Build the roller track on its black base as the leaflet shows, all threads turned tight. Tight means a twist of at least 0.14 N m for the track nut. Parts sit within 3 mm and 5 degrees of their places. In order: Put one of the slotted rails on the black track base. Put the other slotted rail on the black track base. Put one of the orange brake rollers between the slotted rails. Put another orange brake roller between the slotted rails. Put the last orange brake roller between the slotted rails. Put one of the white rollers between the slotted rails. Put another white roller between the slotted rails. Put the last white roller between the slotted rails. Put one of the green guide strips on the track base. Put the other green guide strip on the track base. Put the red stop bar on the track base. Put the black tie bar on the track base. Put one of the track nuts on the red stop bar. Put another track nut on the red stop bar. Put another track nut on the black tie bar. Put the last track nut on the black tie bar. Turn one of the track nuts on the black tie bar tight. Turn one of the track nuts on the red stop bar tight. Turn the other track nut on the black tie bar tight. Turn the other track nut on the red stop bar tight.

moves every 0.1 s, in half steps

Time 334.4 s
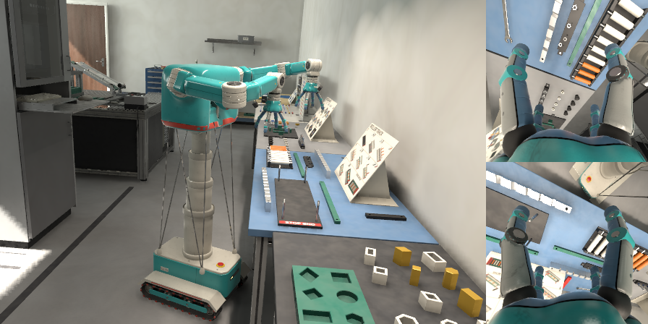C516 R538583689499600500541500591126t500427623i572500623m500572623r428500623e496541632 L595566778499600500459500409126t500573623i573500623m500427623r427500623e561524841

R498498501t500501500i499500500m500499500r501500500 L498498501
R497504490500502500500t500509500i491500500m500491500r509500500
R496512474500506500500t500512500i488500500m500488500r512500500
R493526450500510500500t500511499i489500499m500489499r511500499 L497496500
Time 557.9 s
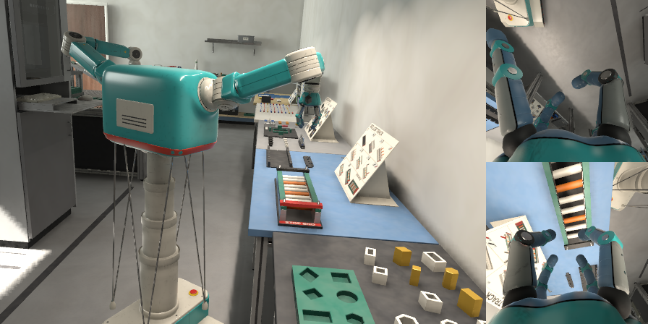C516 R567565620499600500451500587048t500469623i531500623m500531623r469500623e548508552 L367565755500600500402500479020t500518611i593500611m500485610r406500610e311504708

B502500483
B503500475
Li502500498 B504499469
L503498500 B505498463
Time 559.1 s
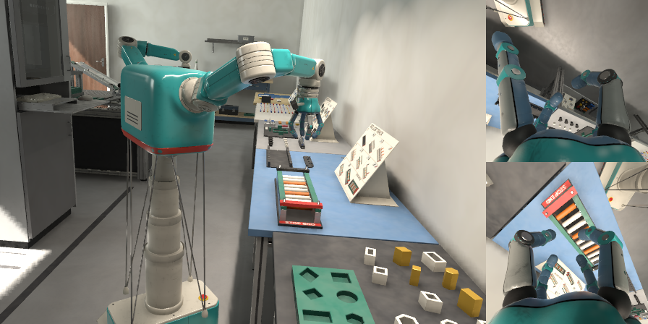C516 R556565568499600500493500600048t500469623i531500623m500531623r469500623e512508516 L432565775500600500403500522023t500518611i590500614m500482611r405500610e358505754

B510489431
B510487428
Li503500497 B510485429
Li503500497 B510483431
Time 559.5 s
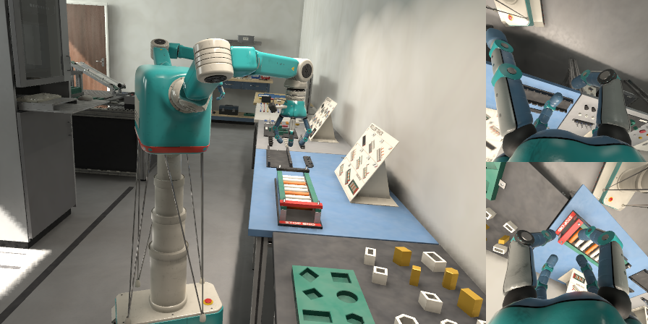C516 R540565542499600500518500598048t500469623i531500623m500531623r469500623e485507503 L472565774500600500411500546023t500518611i593500611m500482611r405500610e395505772

Li503500497 B510482432
B510480432
B509478433
B509476434
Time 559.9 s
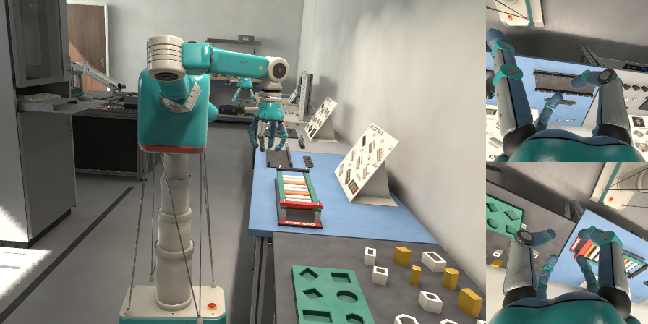C516 R520565522499600501542500591048t500469623i531500623m500531623r469500623e456507498 L511565763500600500425500567023t500518611i593500611m500482611r405500610e436505781

B508474434
B508472436
B507470439
B507468442
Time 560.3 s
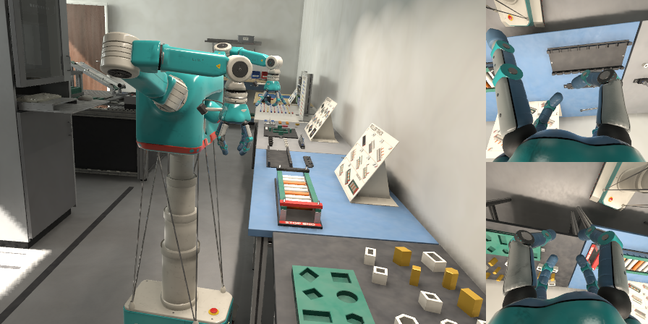C516 R495565508499600501562500578048t500469623i531500623m500531623r469500623e428507500 L544565744500600500443500582023t500518611i593500611m500482611r405500610e476505779

B507467446
B508465450
B509463454
B509462459
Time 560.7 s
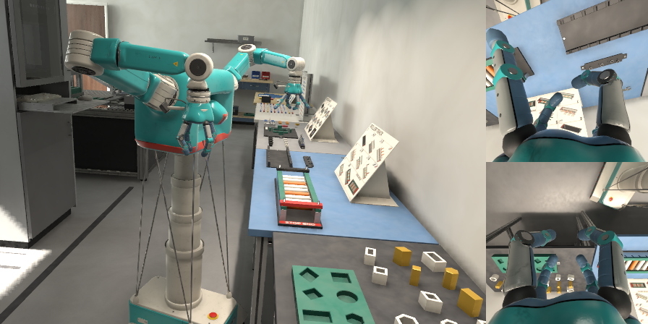C516 R472565501500600501577500564048t500469623i531500623m500531623r469500623e404507507 L567565723500600500461500592023t500518611i593500611m500482611r405500610e508505771

R500498500 L497498500 B510461465
B512459470
L500498500 B512459476
B510458481
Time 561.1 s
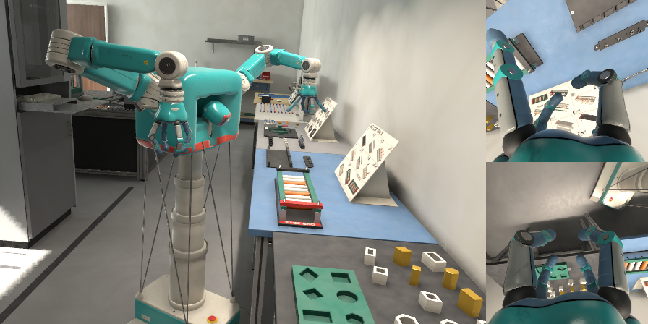C516 R457565498500600501585500553048t500469623i531500623m500531623r469500623e389508514 L581565705500600500474500597023t500518611i593500611m500482611r405500610e530505760

B509458488
R498496501500498500500 B508457497
R502498499 L500498500 B506456503
B504456506
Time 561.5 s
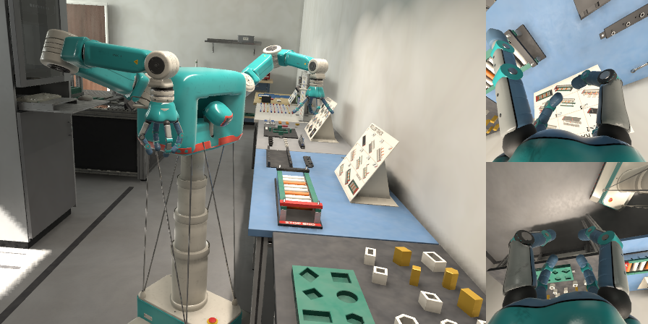C516 R453565497499600501587500550048t500469623i531500623m500531623r469500623e384508517 L586565699500600500478500598023t500518611i593500611m500482611r405500610e539505754

L495496504 B503456504
B503456493
B503456476
B502456459
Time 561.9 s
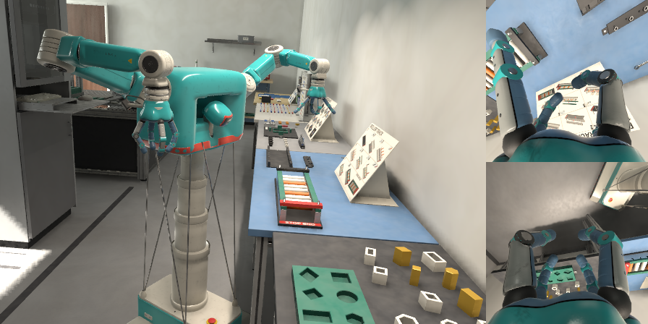C516 R447565498500600501589500547048t500469623i531500623m500531623r469500623e381508519 L588565694500600500482500598023t500518611i593500611m500482611r405500610e542504752

R499500498 L502498496 B503456446
R497498502 B504455435
R497498500500502500500 B505454439
B505454451
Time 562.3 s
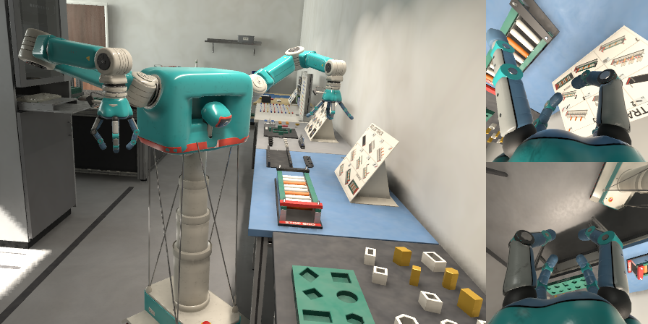C516 R419565502500600501597500526048t500469623i531500623m500531623r469500623e360507536 L599564663500600500504500600023t500518611i593500611m500482611r405500610e566505732

B504453460
B503451473
R502498499 L498498501 B503450486
B502449497
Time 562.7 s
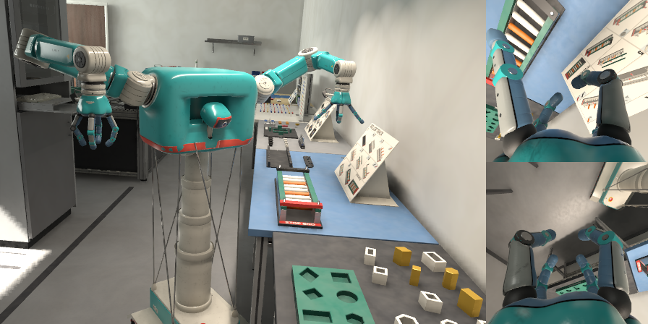C516 R406565506500600501599500515048t500469623i531500623m500531623r469500623e350508549 L603565646500600500515500599023t500518611i593500611m500482611r405500610e579505716

L500498503
R501498502500498500500
hold
hold
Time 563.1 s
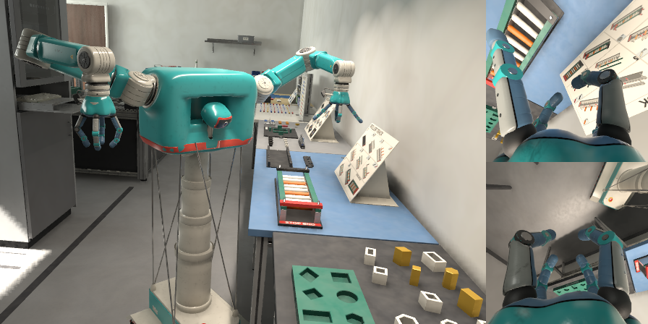C516 R410565504500600501598500518048t500469623i531500623m500531623r469500623e352508545 L603565651500600500512500599023t500518611i593500611m500482611r405500610e577504718

L498498501
hold
hold
hold
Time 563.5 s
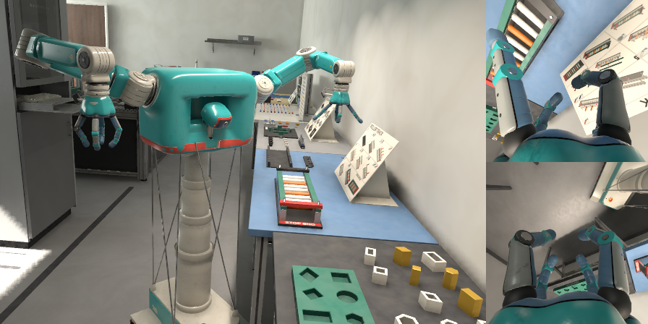C516 R410565505500600501598500518048t500469623i531500623m500531623r469500623e352508546 L603565650500600500512500599023t500518611i593500611m500482611r405500610e577504718

hold
L498508521500498500500 B500500500
L499522543500494500500
L497534567500492500500
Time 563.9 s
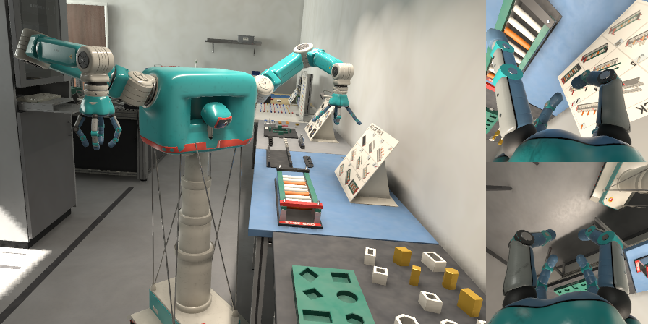C516 R410565505500600501598500518048t500469623i531500623m500531623r469500623e352508546 L603568655499600500510500600023t500518611i593500611m500482611r405500610e574501719

L499544583500490500500
L497550594499488498500
L496552597499488498500
L496552597500488500500
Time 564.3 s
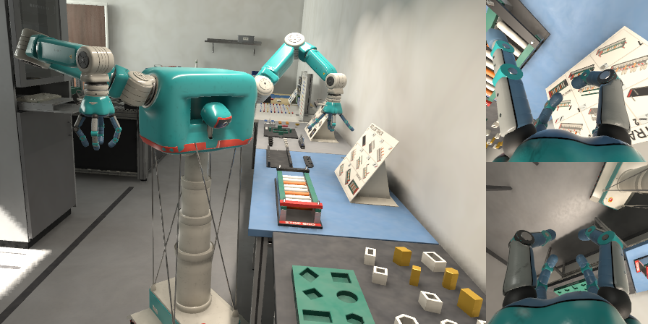C516 R410565505500600501598500518048t500469623i531500623m500531623r469500623e352508546 L602580675500600499501501600023t500518611i593500611m500482611r405500610e561491722

L496554597502488499500
L499554597502486499500
R500498500 L498552596502486499500e490502510
L496552597503488500500
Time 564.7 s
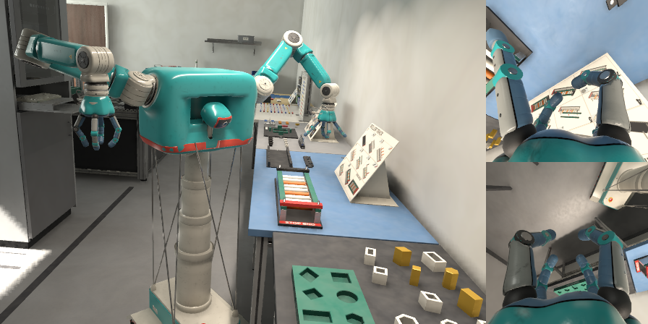C516 R410565505500600501598500518048t500469623i531500623m500531623r469500623e352508546 L602592695500600499491500600023t500518611i593500611m500482611r405500610e556489724

L496554597503488500500
L496554597502486499500
L495554595502488499500
L495552595503488500500
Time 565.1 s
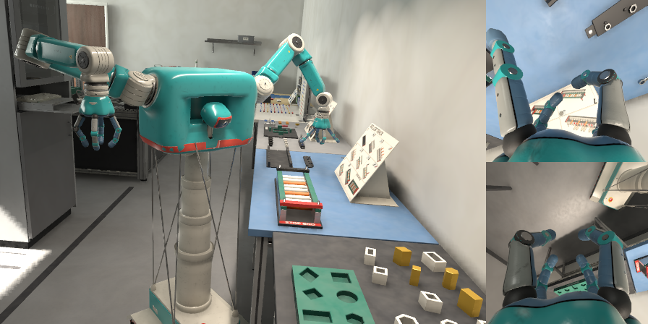C516 R410565505500600501598500518048t500469623i531500623m500531623r469500623e352508546 L601604716500600500482500598023t500518611i593500611m500482611r405500610e558492726

L496552597501488502500
L498554596500488500500
L496554597502488499500
L495554595503486500500
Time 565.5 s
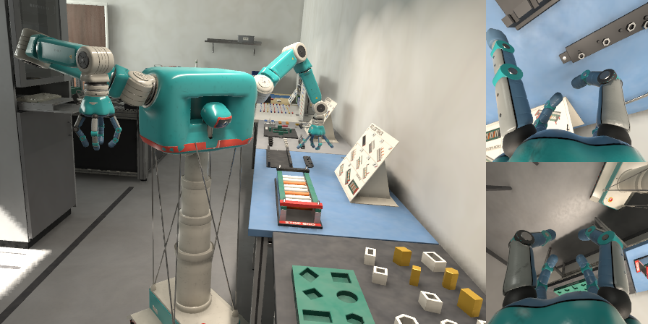C516 R410565505500600501598500518048t500469623i531500623m500531623r469500623e352508546 L601616736500600500473500596023t500518611i593500611m500482611r405500610e562500729

L496550592503488500500
L497540574503490500500
L496530555e524536500
R500498500 L495524548500494500500e529530492
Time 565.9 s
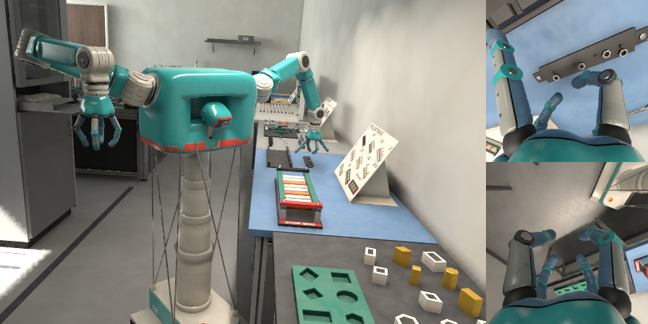C516 R410565505500600501598500518048t500469623i531500623m500531623r469500623e352508546 L600625751499600500466499594023t500518611i593500611m500482611r405500610e568509730

L496520545501494502500e542528477
L499520543503494500500e554532465
L499520540
L500510524502498499500
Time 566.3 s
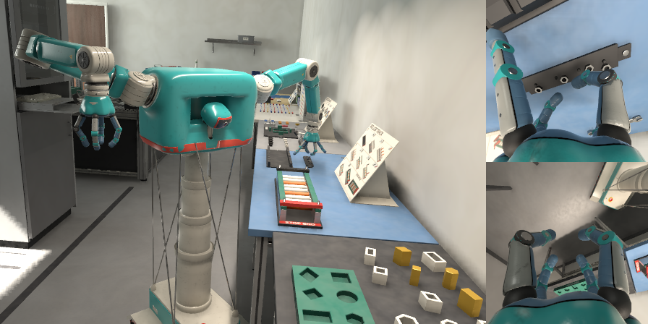C516 R410565505500600501598500518048t500469623i531500623m500531623r469500623e352508546 L600630758499600501463499593023t500518611i593500611m500482611r405500610e577516724

hold
hold
hold
hold
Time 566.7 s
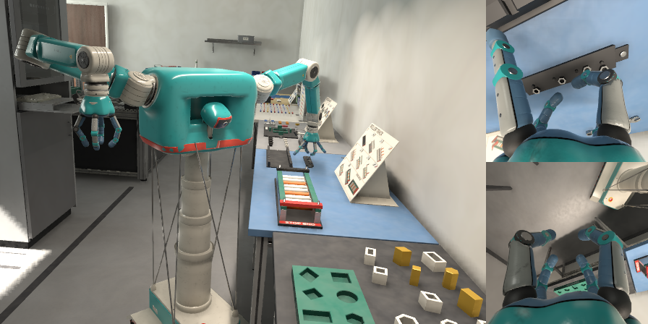C516 R410565505500600501598500518048t500469623i531500623m500531623r469500623e352508546 L600630759499600501463499593023t500518611i593500611m500482611r405500610e578517724

hold
L500498500
hold
L502500499
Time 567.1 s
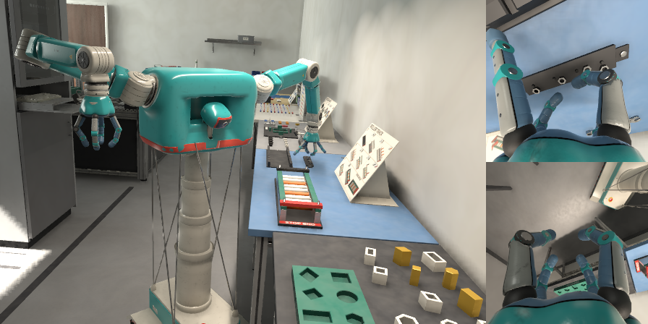C516 R410565505500600501598500518048t500469623i531500623m500531623r469500623e352508546 L600630759499600501463499593023t500518611i593500611m500482611r405500610e578517724

hold
hold
hold
L501512494497500500500
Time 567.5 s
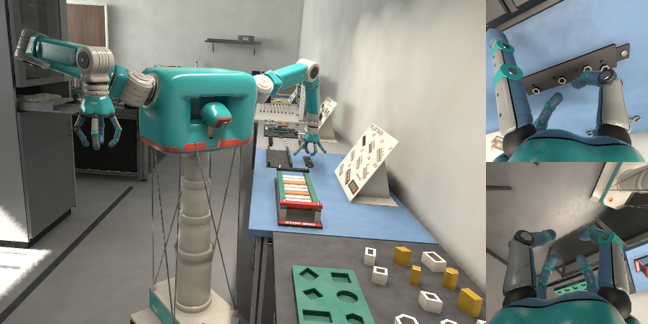C516 R410565505500600501598500518048t500469623i531500623m500531623r469500623e352508546 L600631759500600501462499593023t500518611i593500611m500482611r405500610e578517724

L501526487494500499500
L502530486
L501524492497500500500
L500520497
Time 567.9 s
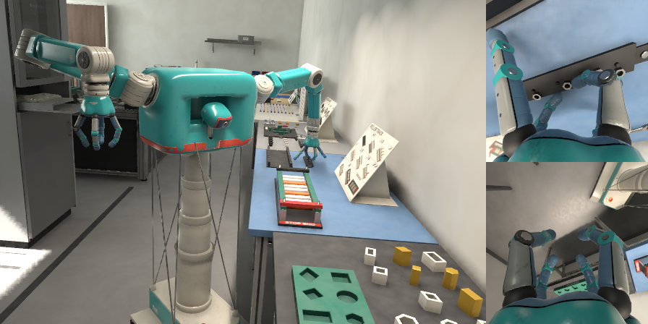C516 R410565505500600501598500518048t500469623i531500623m500531623r469500623e352508546 L601637757500600498462502593023t500518611i593500611m500482611r405500610e583523721

L500516500e506518498
Le501510504
hold
hold
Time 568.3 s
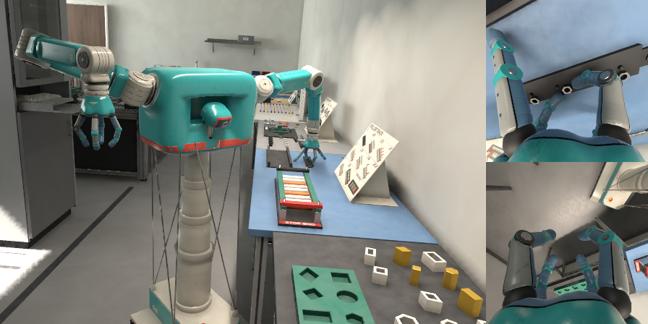C516 R410565505500600501598500518048t500469623i531500623m500531623r469500623e352508546 L601639757500600498462502593023t500518611i593500611m500482611r405500610e583525721

hold
Lt500496500i503500497m500504500
Lt500495500m500505500
Lm500505500
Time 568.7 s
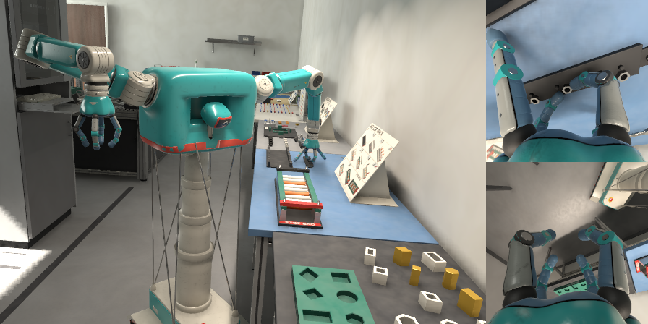C516 R410565505500600501598500518048t500469623i531500623m500531623r469500623e352508546 L601639757500600498462502593015t500514611i593500611m500485611r405500610e583525721

Lt500496500m500505500
Lt500496501m500505500
Lt500496501m500505500
Lt500500499m500502498r499500499
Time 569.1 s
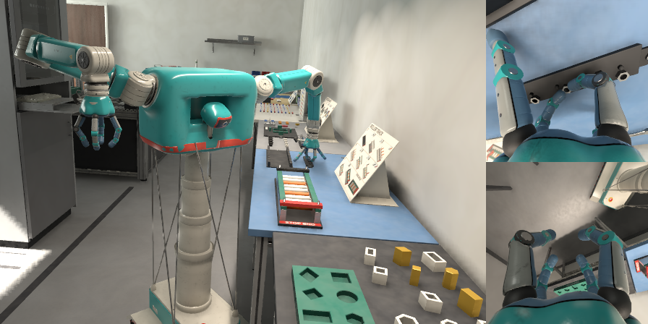C516 R410565505500600501598500518048t500469623i531500623m500531623r469500623e352508546 L601638757500600498462502593009t500511612i593500612m500488612r405500610e583525721

L499500498t500498497i502500498m500505496r501500500
Li499500501m500506495r503500503
L500500500t500496498i497500502m500505497r504500503
Li497500503r504500503
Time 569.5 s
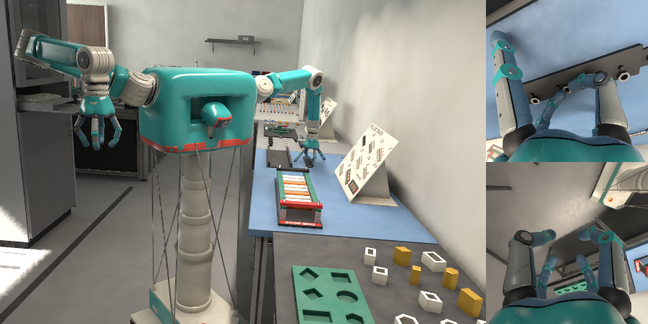C516 R410565505500600501598500518048t500469623i531500623m500531623r469500623e352508546 L601639757500600498462502593009t500511611i590500614m500489611r410500613e583525721

Li497500502
Lt500497498i495500503r505500503
hold
L500492500i495500503r505500503
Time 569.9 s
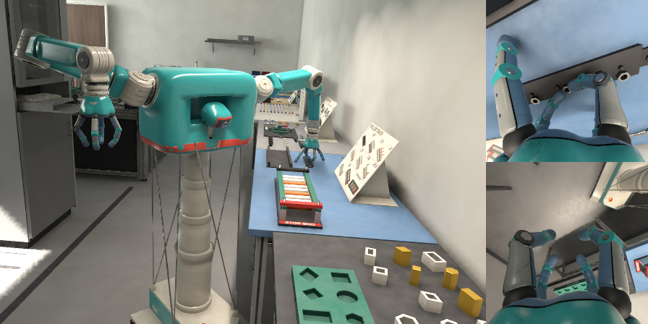C516 R410565505500600501598500518048t500469623i531500623m500531623r469500623e352508546 L601639757500600498462502593008t500511611i585500617m500489611r415500617e583525721

L500486500i495500503r505500503
L500482500
L500478500t500497498i496500502r504500502
L498468494
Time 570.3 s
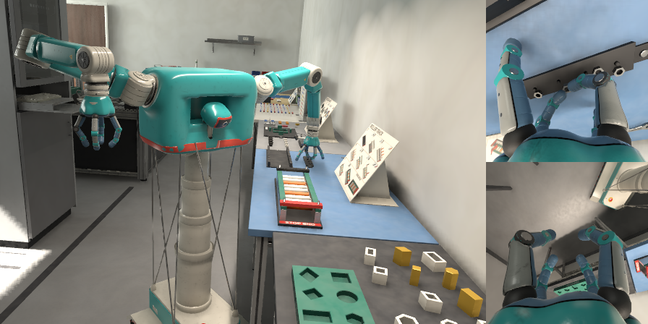C516 R410565505500600501598500518048t500469623i531500623m500531623r469500623e352508546 L601635756500600498462502593008t500511611i580500620m500489611r420500619e582522722

L497458482500502500500
L495462452500516500500e468444511
L491472423500528500500
L489480404500536500500
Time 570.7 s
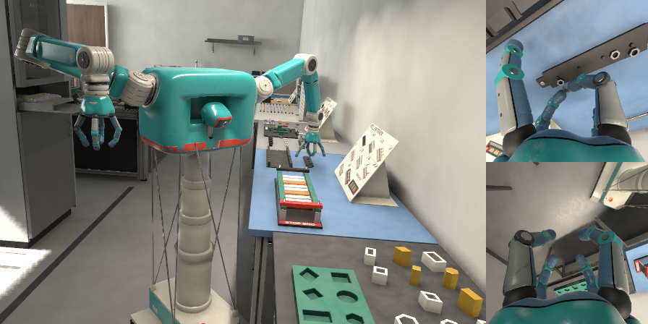C516 R410565505500600501598500518048t500469623i531500623m500531623r469500623e352508546 L599628745499600498476502597008t500511611i579500620m500489611r421500620e575510724

L493484391499538498500
R498498501 L490488391497538500500
L489488389497536500500
L490488391499536498500
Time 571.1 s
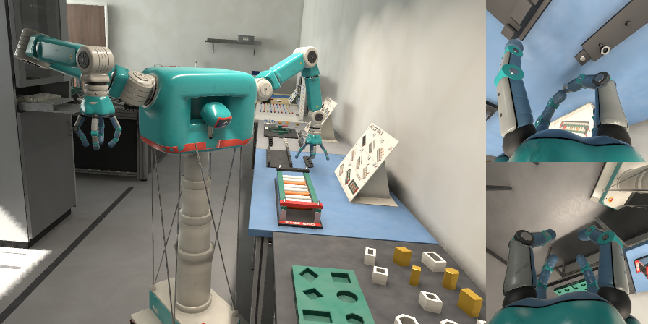C516 R410565505500600501598500518048t500469623i531500623m500531623r469500623e352508546 L596625722500600498503502600008t500511611i579500620m500489611r421500620e574503720

L488488392499536498500e517480458
L485488392498536501500e517484458
L487486391497536500500e519484449
L484486390497534500500e522486439
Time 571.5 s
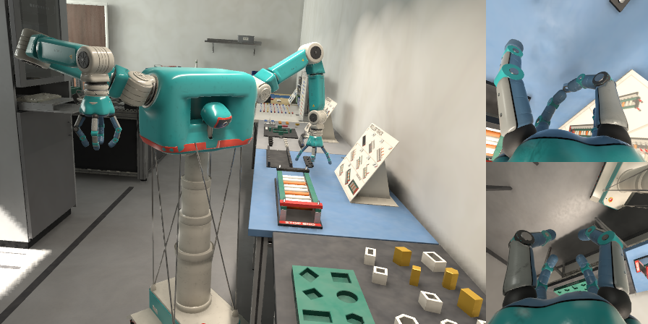C516 R410565505500600501598500518048t500469623i531500623m500531623r469500623e352508546 L593622700500600498529502596008t500511611i579500620m500489611r421500620e578498710

L483488389498534501500e519492449
L483488389500528503500e512504476
L484488393500522500500e508516501
L483488396500518500500e511532519
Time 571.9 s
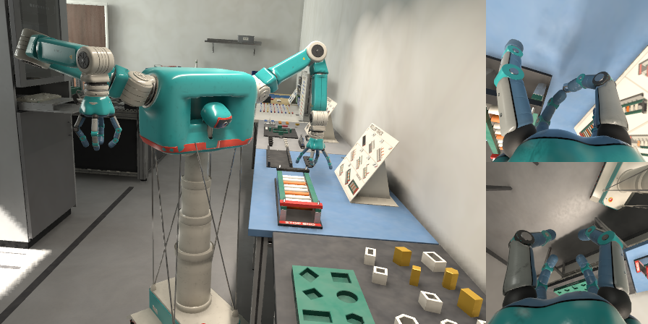C516 R410565505500600501598500518048t500469623i531500623m500531623r469500623e352508546 L589620677500600499547501588008t500511611i579500620m500489611r421500620e581498703

L484490400501518502500e516562545
L487492421501516502500e510608589
L493492450e497638604
L496492468499504498500
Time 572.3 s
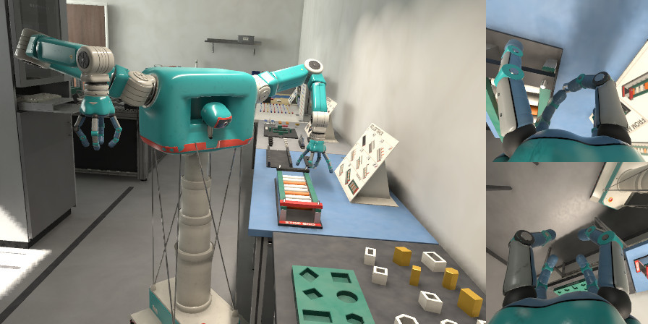C516 R410565505500600501598500518048t500469623i531500623m500531623r469500623e352508546 L587618662499600499555501584008t500511611i579500620m500489611r421500620e583519719

L497492472499506498500
L495494466500506500500
L494496468501506502500
Re502500499 L493494463500506500500e508576494
